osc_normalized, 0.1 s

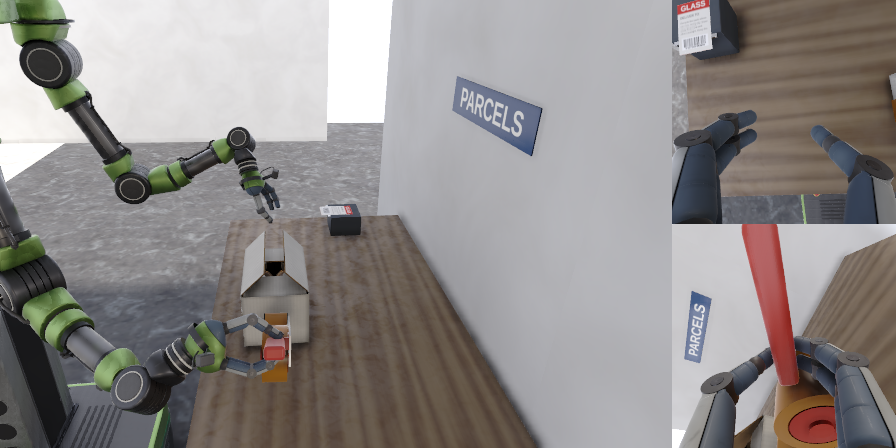R 639 -468 194, 100 2 -6, -5 -49 -87, 16, tips 0 -15 145, 12 17 146, -12 18 146. L 636 205 157, 43 7 -90, -20 -97 -17, 59, tips 0 39 145, 12 -38 147, -12 -37 147. Base. Camera 651 -1118 744, 13 89 -43, 99 -13 3

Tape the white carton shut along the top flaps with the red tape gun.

[0.001, -0.011, -0.071, 0.098, 0.003, -0.005, 0.98, 0.000, 0.000, 0.000, 0.000, 0.000, 0.000, 0.000, 0.000, 0.000, 0.041, -0.050, 0.053, 0.065, -0.121, -0.150, 0.06, 0.000, 0.000, 0.000, 0.000, 0.000, 0.000, 0.000, 0.000, 0.000, 0.000, 0.000, 0.000]
